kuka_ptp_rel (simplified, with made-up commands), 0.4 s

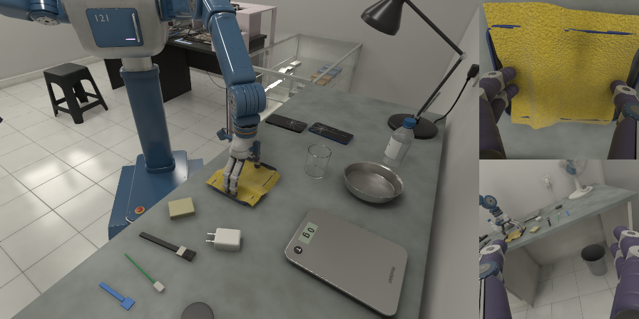R joints 129 61 101 69 -55 -50, 575 -311 951, 68 72 -11, 64 -67 -37, 126, tips 0 -75 146, 12 74 147, -12 74 147. L joints 106 13 50 -4 -54 -56, 673 347 820, 0 -1 -100, -71 71 -1, 116, tips 0 74 145, 12 -59 146, -12 -59 146. Torso joints 706. Camera 1218 226 1316, -77 15 -61, 18 98 2

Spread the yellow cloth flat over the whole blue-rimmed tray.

R: PTP_REL {A1 0.07, A2 0.17, A3 0.03, A4 -0.17, A5 0.05, A6 0.02}
L: PTP_REL {A1 0.33, A2 -0.03, A3 0.42, A4 -0.10, A5 0.13, A6 0.11}
L: GRIP(118.2)
L: SET_thumb({thumb_x 0.0, thumb_y 1.9, thumb_z -1.2})
